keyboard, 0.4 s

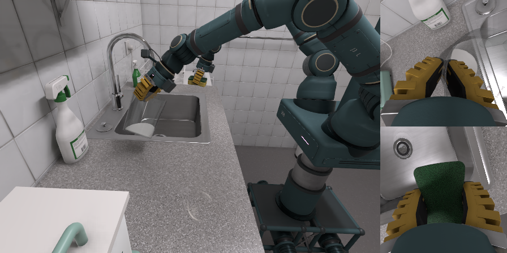R 54 339 1056, -33 94 8, 23 0 97, 48. L -144 255 604, -67 73 -15, 35 48 80, 1. Camera 1376, 2 52 86, 100 -4 0

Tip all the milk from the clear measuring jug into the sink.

R> x3 L> a26 r5 w72 k10 e12 j4 x1
